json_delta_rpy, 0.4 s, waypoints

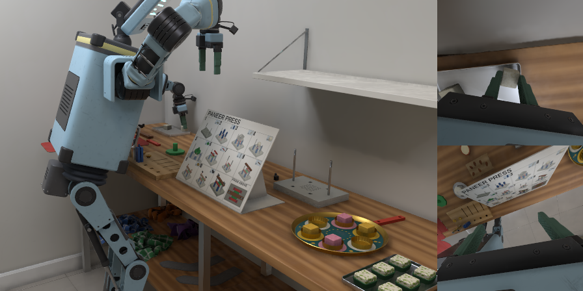R 290 -320 442, 0 0 -100, 0 -100 0, 110. L 536 537 47, 18 -4 -98, -16 -99 1, 33. Base. Camera -397 -1814 603, 42 87 -25, 90 -43 2

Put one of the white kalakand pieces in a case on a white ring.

{"right": {"position": {"x": -0.2, "y": -0.2, "z": -0.2}}, "left": {"position": {"x": -53.7, "y": -94.9, "z": 103.8}, "rotation": {"roll": 0.2, "pitch": 0.1, "yaw": 11.1}, "grip": 0.29}}
